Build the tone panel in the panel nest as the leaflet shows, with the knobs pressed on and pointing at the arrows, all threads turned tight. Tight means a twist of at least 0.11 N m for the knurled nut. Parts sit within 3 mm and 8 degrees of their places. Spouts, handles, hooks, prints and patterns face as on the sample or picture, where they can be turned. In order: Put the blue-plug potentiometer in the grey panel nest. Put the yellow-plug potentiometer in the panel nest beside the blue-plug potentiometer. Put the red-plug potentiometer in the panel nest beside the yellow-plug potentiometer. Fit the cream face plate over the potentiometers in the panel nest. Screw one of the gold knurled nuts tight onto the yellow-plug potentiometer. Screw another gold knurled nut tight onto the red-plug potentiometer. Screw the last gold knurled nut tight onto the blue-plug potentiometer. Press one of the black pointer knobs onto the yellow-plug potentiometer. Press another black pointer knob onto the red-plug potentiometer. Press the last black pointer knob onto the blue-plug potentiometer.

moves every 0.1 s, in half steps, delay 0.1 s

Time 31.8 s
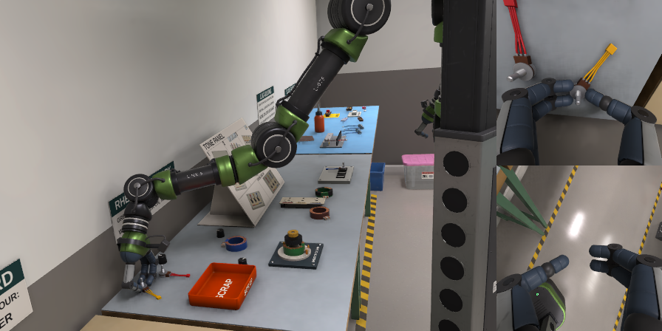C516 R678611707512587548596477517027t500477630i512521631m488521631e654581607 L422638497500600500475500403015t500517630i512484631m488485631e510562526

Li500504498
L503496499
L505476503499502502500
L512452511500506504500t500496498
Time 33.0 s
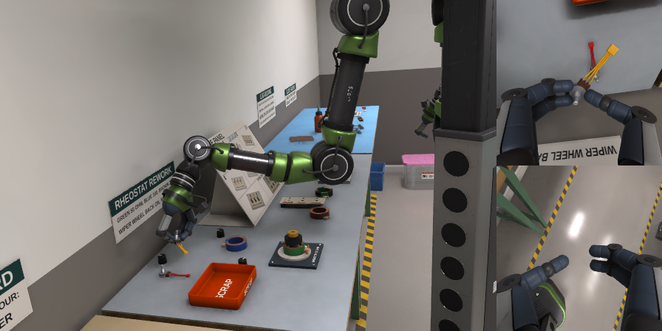C516 R678611707512587548596477517027t500477630i512521631m488521631e654581607 L443618522479598503449492415013t500515628i512484631m488485631e546579534

L600466613496532516500
L600470613497532514500
L600472613498534513500
L599474615497534510500
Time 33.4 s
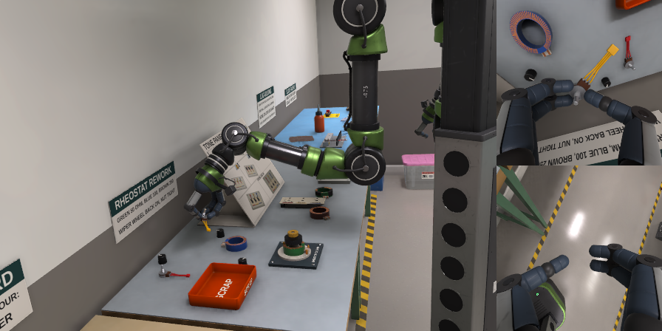C516 R678611707512587548596477517027t500477630i512521631m488521631e654581607 L460612542470595505435484426013t500515628i512484631m488485631e567581534

L599476615498536508500
L599480615497538505500
L601486614498540504500
L601490614501542503500
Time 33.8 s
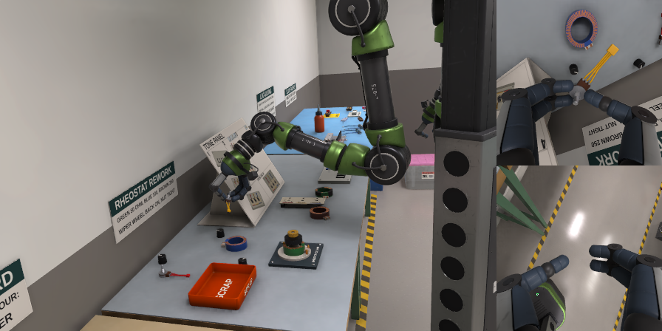C516 R678611707512587548596477517027t500477630i512521631m488521631e654581607 L476608562467594509422478442013t500515628i512484631m488485631e581580527

L601496614503546504500
L601502614504548502500
L602508612504550502500
L602510612504552504500t500495498i500507496m500507496
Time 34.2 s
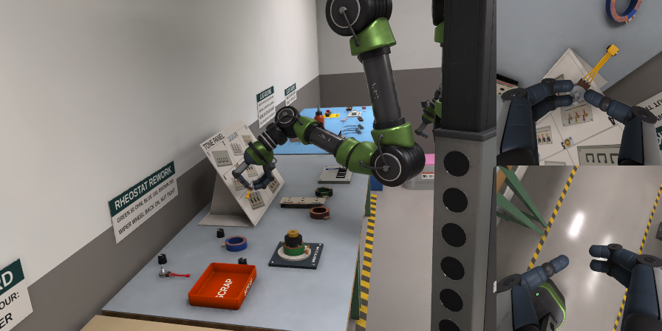C516 R678611707512587548596477517027t500477630i512521631m488521631e654581607 L493607582468593518410476464013t500515628i512484631m488485631e583578517

L603516610504556504500
L603520610504558504500
L603522610503558504500
L602524612500556504500
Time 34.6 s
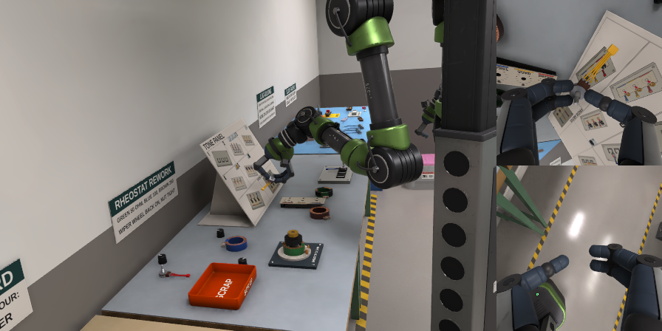C516 R678611707512587548596477517027t500477630i512521631m488521631e654581607 L510609601473592528404474494013t500515628i512484631m488485631e579577509

L602524612499556506500
L601526614496556507500
L602526612493556505500
L601524614490556506500
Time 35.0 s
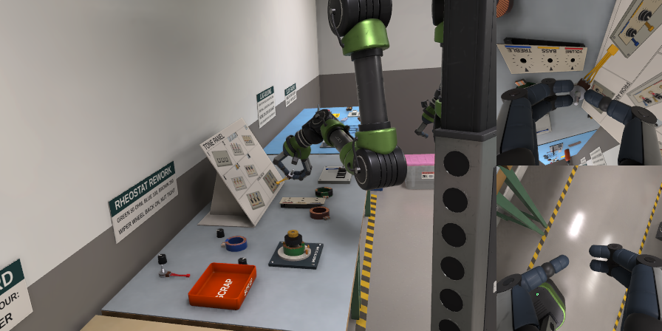C516 R678611707512587548596477517027t500477630i512521631m488521631e654581607 L529614623480592534409470529013t500515628i512484631m488485631e569579514

L603524615488556505500
L603524615486556506500
L602524617484556505500
L601522616481556506500
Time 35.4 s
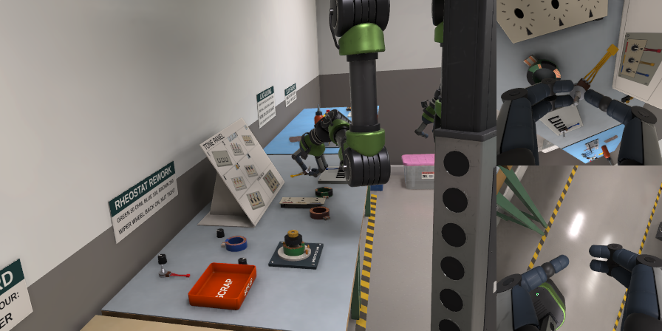C516 R678611707512587548596477517027t500477630i512521631m488521631e654581607 L544618640486594532422470555013t500515628i512484631m488485631e566580524

L601522616479556505500
L601522614478554504500t500496499
L601522614476554503500
L601524614477554502500
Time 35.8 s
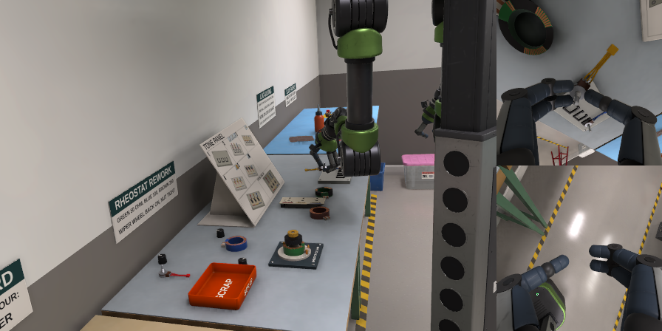C516 R678611707512587548596477517027t500477630i512521631m488521631e654581607 L561622660492597523445476580014t500515629i512484631m488485631e567580544

L594524606478552500500
L584522596480548499500
L565518575483538498500
L549514554489528499500
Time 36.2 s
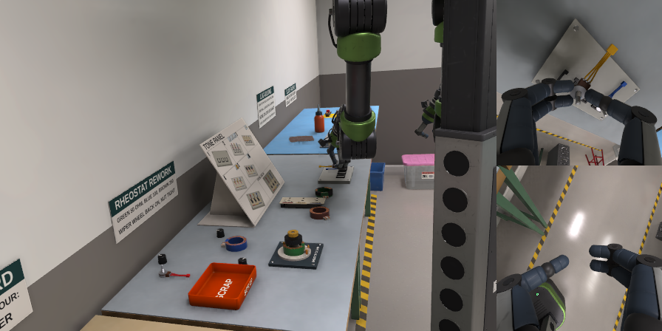C516 R678611707512587548596477517027t500477630i512521631m488521631e654581607 L577626678497599511472488595014t500516629i512485630m488485630e571575567

L528508530495516497500
hold
Lt500497499i500505497m500504497
hold
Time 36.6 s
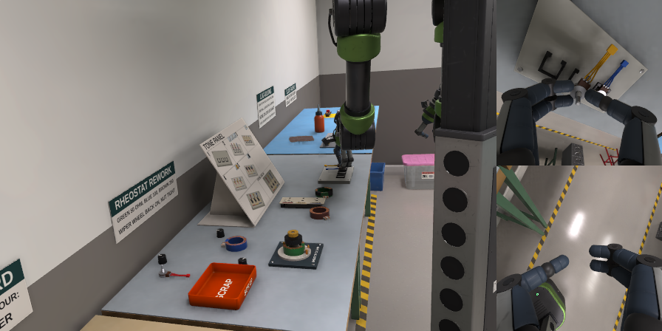C516 R678611707512587548596477517027t500477630i512521631m488521631e654581607 L582628684498600508481492598014t500516629i512485630m488485630e573571576

hold
hold
hold
L497498496
hold
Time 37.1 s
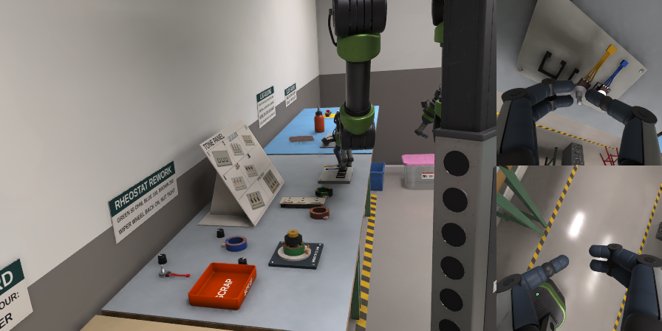C516 R678611707512587548596477517027t500477630i512521631m488521631e654581607 L582628684499600508481492598014t500517630i512485630m488485630e573571576

L497500496
hold
hold
hold
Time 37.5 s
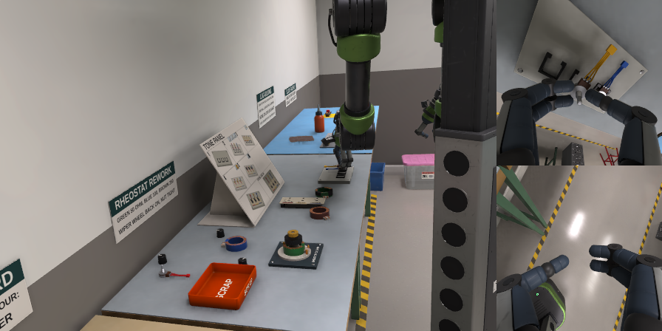C516 R678611707512587548596477517027t500477630i512521631m488521631e654581607 L581628683499600508481492598014t500517630i512485630m488485630e572571576

L500506500495494506500
L500514500490490511500
L501522498490490511500
L502528496494494508500
L500524496
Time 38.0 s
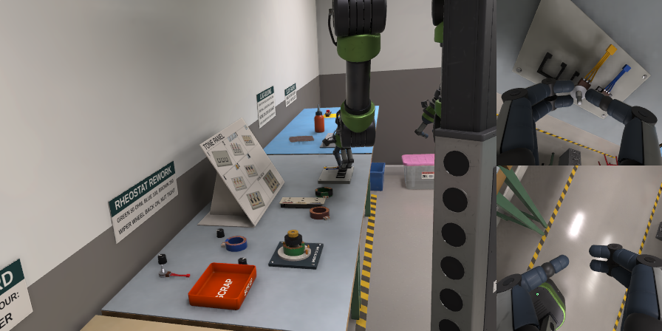C516 R678611707512587548596477517027t500477630i512521631m488521631e654581607 L581631684494600503476496597014t500517630i512485630m488485630e574569580

L499520497t500495498i500504498
hold
L499504497
Lt500495498
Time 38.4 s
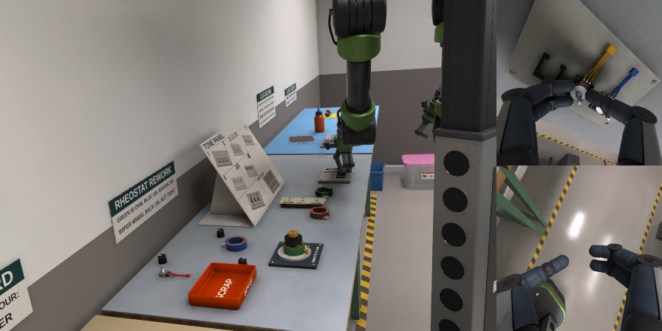C516 R678611707512587548596477517027t500477630i512521631m488521631e654581607 L581634684492600502476496597014t500516630i512485630m488485630e574569581

Lm500504498
hold
Lt500496498i500504498
Lt500499499i500501499m500501499
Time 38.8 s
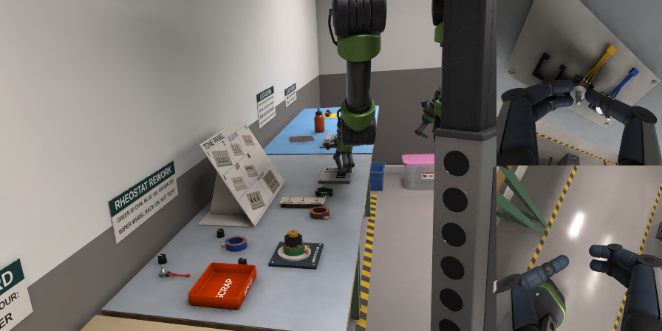C516 R678611707512587548596477517027t500477630i512521631m488521631e654581607 L581634684492600502476496597014t500516630i512485630m488485630e574569581

L499498497t500501500i500499500m500499500
Lt500502500i500498500m500498500
L499492497t500504500i500496500m500496500
L499472497t500505500i500495500m500495500
